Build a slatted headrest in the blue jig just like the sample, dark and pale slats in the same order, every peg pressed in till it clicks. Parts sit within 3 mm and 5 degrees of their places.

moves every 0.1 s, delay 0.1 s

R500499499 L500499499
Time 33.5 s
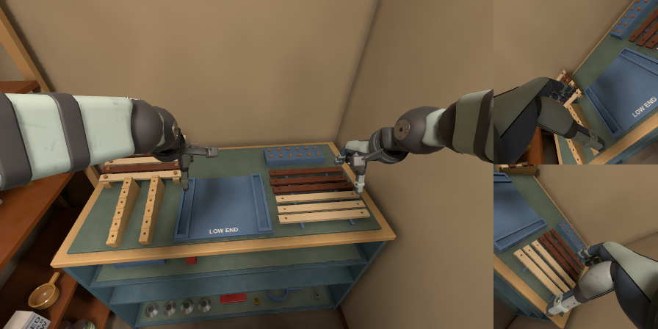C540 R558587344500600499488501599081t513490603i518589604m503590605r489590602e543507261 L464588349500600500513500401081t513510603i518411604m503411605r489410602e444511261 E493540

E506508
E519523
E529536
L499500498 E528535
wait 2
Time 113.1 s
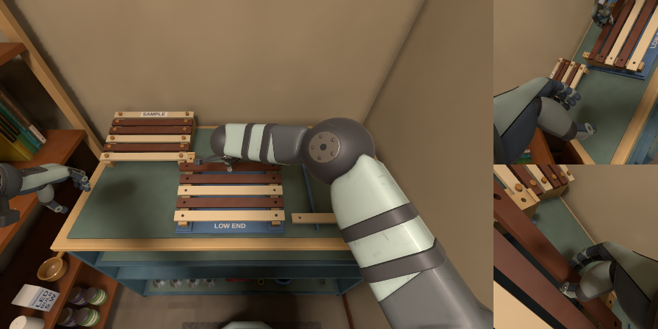C549 R487636369503600499498501600025t512521604i520558605m506559605r491536547e530553303 L404603318500600500466500406045t513489604i518432605m503432606r489432602e420507252 E500549

Rt502514496
hold
hold
R502504500500500501500
R502508501
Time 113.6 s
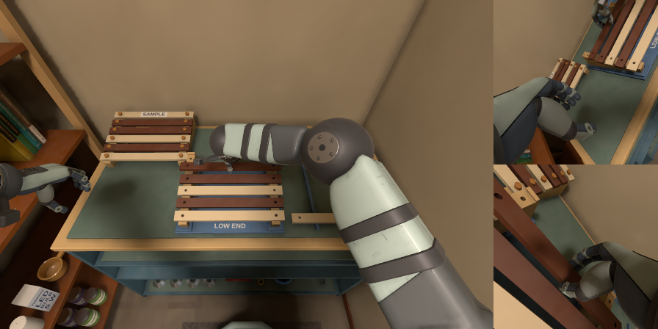C549 R487636369503600499498501600025t513521604i520559605m506559605r491536547e530553303 L404603318500600500466500406045t513489604i518432605m503432606r489432602e420507252 E500549

R501506503
R500502504501500501500
R501500501503500501500
R502499499504500500500
hold
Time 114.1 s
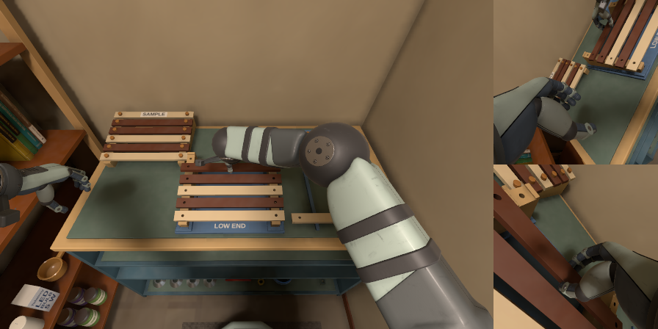C549 R487639370502600500498500600025t513520604i520558605m506558605r491536547e530556303 L404603318500600500466500406045t513489604i518432605m503432606r489432602e420507252 E500549

hold
R501500499t501511498i500495499m499495499
R501499499t500504500i500498500m500498500
Rt500499500i500501500m500501500
hold
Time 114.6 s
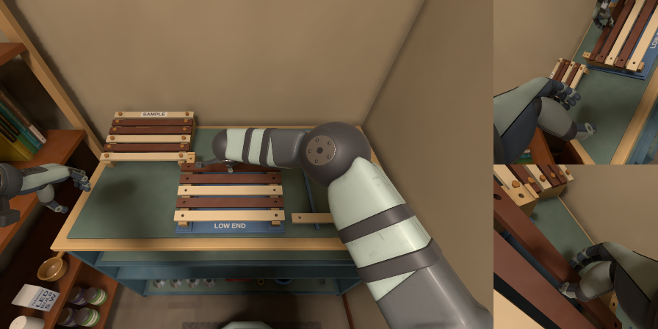C549 R487639370502600502498498600026t513520605i520558605m505558605r491536547e530555304 L404603318500600500466500406045t513489604i518432605m503432606r489432602e420507252 E500549

Ri500501500m500501500
Rt500500499i500501500m500501500
Rt500499500i500502500m500502500
hold
Rt500499500
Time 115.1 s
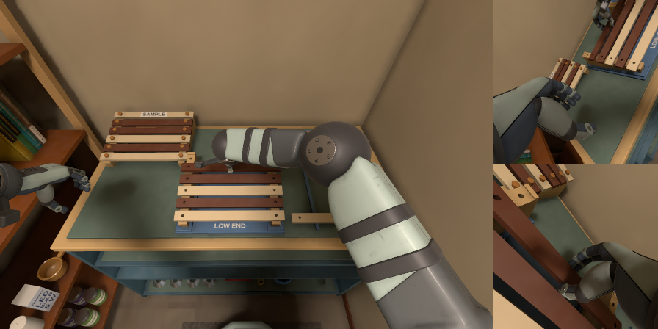C549 R487639370502600502498498600030t512518604i520560605m506560605r491536547e530555303 L404603318500600500466500406045t513489604i518432605m503432606r489432602e420507252 E500549

R501499499m500501500r500499503
R501497499r500499504
R502490498r500499504
R505482497r500499505
R519480492
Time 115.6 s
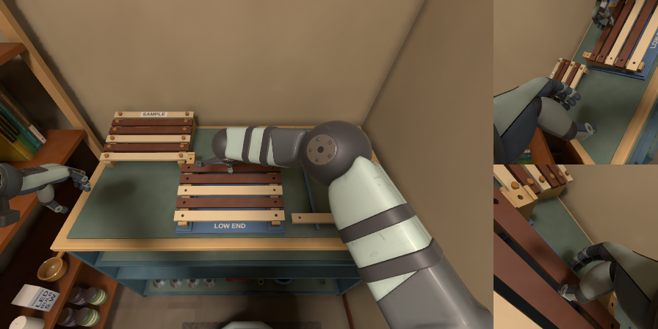C549 R487637370502600502498498600032t512517604i520561605m506562605r491535551e530554303 L404603318500600500466500406045t513489604i518432605m503432606r489432602e420507252 E500549

R535484486i500501500r500499503
R546493481
R549501479499500501500r500500501e546485500
R550505479e546491499
R550506480e544492496
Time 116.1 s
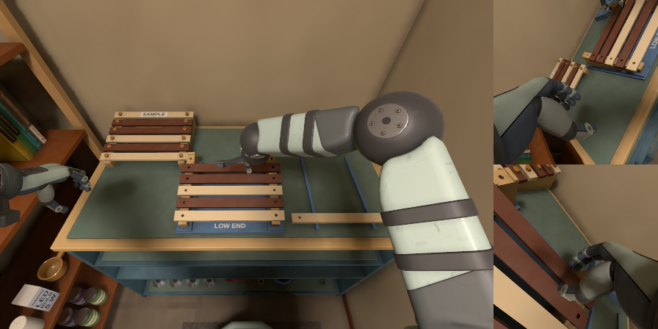C549 R504632363501600502498498600033t512517604i520562605m506562605r491534555e547543303 L404602318500600500466500406045t513489604i518432605m503432606r489432602e419507252 E500549

R550508479e543494494
R550508479499501500500e543496492
R550508479e543499490
R551508480
R551509480
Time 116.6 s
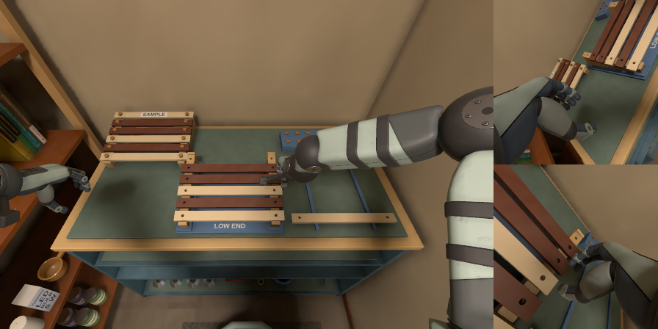C549 R530636353501600501499499600033t512517604i520562605m506562605r491534555e571540299 L403603318500600500466500406045t513489604i518432605m503432606r489432602e419508252 E500549

R550510480
R550511479499500500500
R550510479
R550511479e546514470
R549512480e544517467
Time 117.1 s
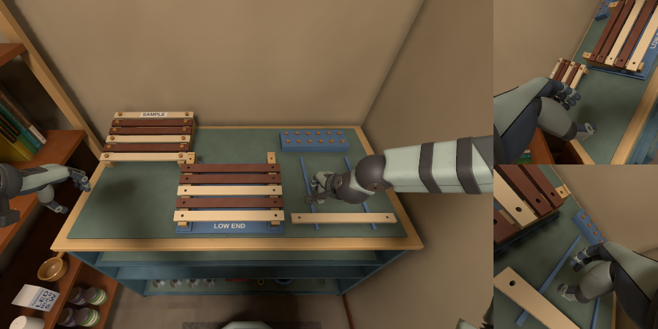C549 R555641342501600500499500600033t512517604i520562605m506562605r491534555e594542288 L403603318500600500466500406045t513489604i518432605m503432606r489432602e419508252 E500549

R546514481499500499500e539518467
R539514484e529517472
R525516490
R510517495
R502512498
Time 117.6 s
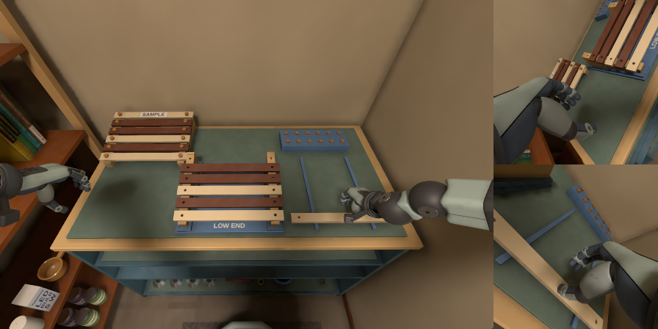C549 R575649334501600499498501600033t512517604i520562605m506562605r491534555e611551273 L403602318500600500466500406045t513489604i518432605m503432606r489432602e418508253 E500549

hold
hold
hold
hold
hold
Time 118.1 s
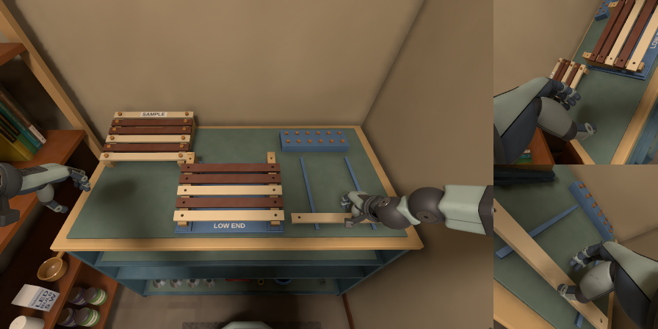C549 R576652333501600499498501600033t512517604i520562605m506562605r491534555e612553274 L403602318500600500466500406045t513489604i518432605m503432606r489432602e419508252 E500549

R499499500
R498499500
hold
hold
hold
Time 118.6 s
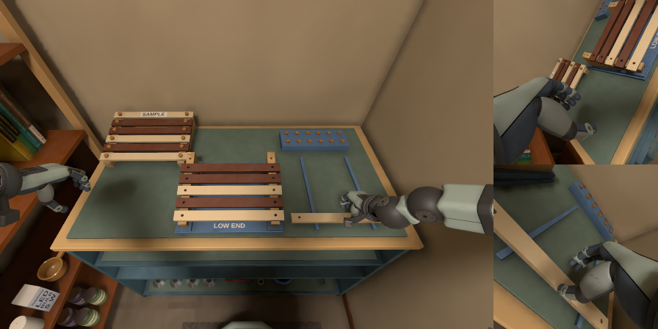C549 R576652334501600499498501600033t512517604i520562605m506562605r491534555e612552274 L403602318500600500466500406045t513489604i518432605m503432606r489432602e419507252 E500549

R499507499
R499514499501499501500
R499518500
R500517499
R499511499
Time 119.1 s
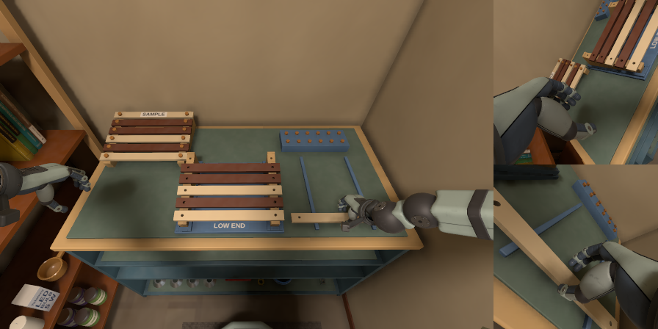C549 R575658334500600500498500600033t512517604i520562605m506562605r491534555e611555276 L403602318500600500466500406045t513489604i518432605m503432606r489432602e419508252 E500549

hold
hold
hold
Rt500503500i500497500m500496500
R501500499t500504500i500495500m500495500
Rt500504500i500495500m500495500
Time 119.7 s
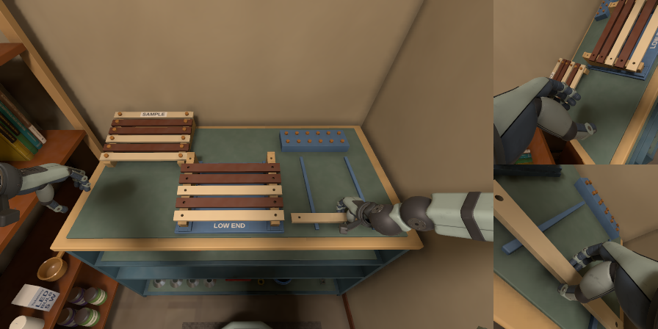C549 R575660334500600500498500600030t512518604i520561605m506560605r491534555e611557278 L403602318500600500466500406045t513489604i518432605m503432606r489432602e419507252 E500549

Rt500499500i500495500m500499500
Rt500503500i500499500m500498499
Rt501509498i499497499m499496498r500500498
Rt501515496i499495498m499494497
R500498499i499494498r500500498
R500489499t501514497i499493498m500493498r500500498
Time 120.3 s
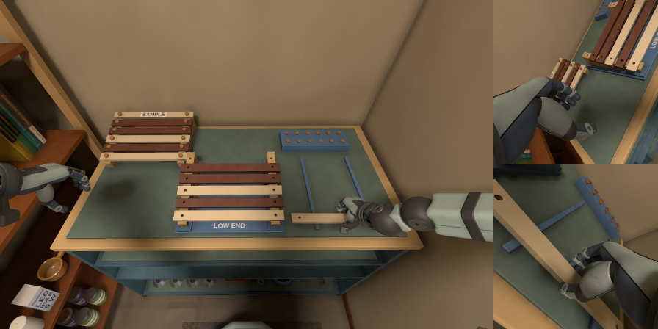C549 R576660334500600500498500600026t513520604i520558605m505558605r491534554e611557278 L403602318500600500466500406045t513489604i518432605m503432606r489432602e419507252 E500549

R499477500r500500498
R494463502r500500498
R486454505i500493499r500500498
R473457513
R461468519r500501498e467475526
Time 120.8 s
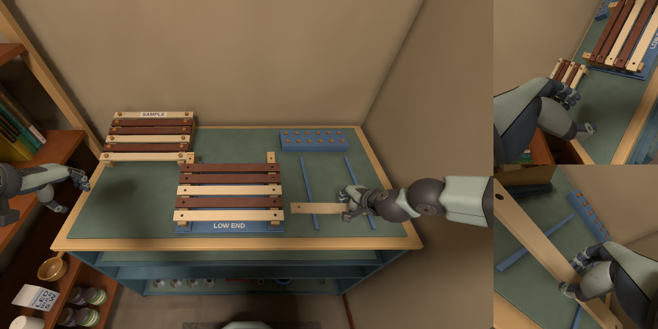C549 R572644336500600500498500600025t513520604i520558605m505558605r491534551e610549274 L403602318500600500466500406045t513489604i518432605m503432606r489432602e419508252 E500549

R452481523e458482535
R449489524e452487537
R449493523r500501498e450493534
R448492523500500500500e450496530
R448493523e451500526
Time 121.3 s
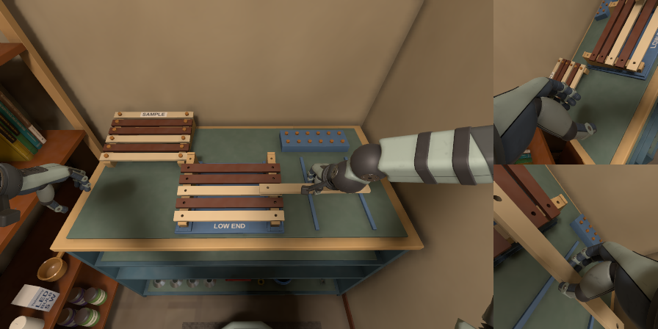C549 R548636348501600500498500600025t513520604i520558605m505558605r491536548e589539290 L403603318500600500466500406045t513489604i518432605m503432606r489432602e419507252 E500549

R448493524e451503523
R449494523e452506519
R449494523500500500500
R449494524
R451494524
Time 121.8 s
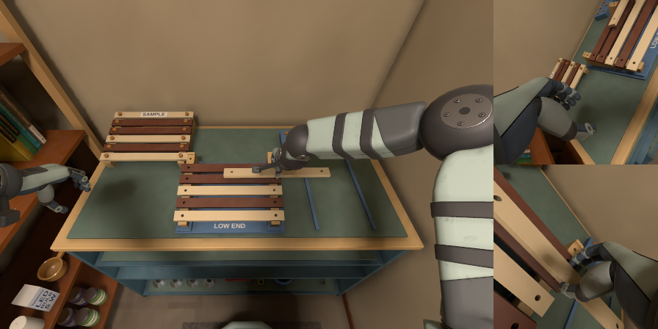C549 R521633361502600499498501600025t513520604i520558605m505558605r491536547e563541301 L403603318500600500466500406045t513489604i518432605m503432606r489432602e419507252 E500549

R451495523500500500500
R451496523
R451497524500500499500
R454499522
R466503516
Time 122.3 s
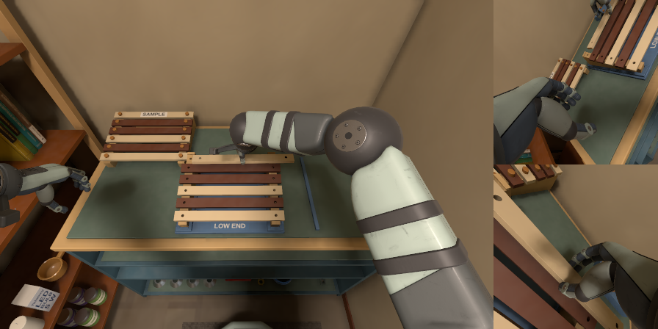C549 R494632374503600498498502600025t513520604i520558605m505558605r491536547e537550304 L403603318500600500466500406045t513489604i518432605m503432606r489432602e419507252 E500549

R481506509
R494504504
hold
hold
hold
